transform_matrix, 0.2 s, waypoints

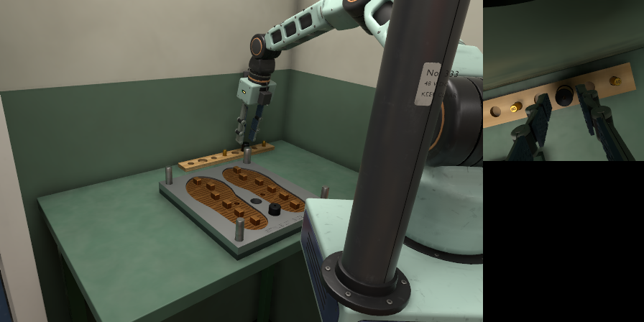R 696 232 915, 17 13 -98, 61 -79 1, 38. Base. Camera -376 280 1284, 92 -3 -39, -1 -100 5
matrix: 0.776 0.607 0.172 0.696 0.594 -0.794 0.125 0.232 0.213 0.005 -0.977 0.915; gripper: 0.038
base: 0.000 0.000 0.000

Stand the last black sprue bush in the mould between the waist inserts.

matrix: 0.775 0.607 0.173 0.695 0.595 -0.794 0.124 0.232 0.212 0.007 -0.977 0.897; gripper: 0.014
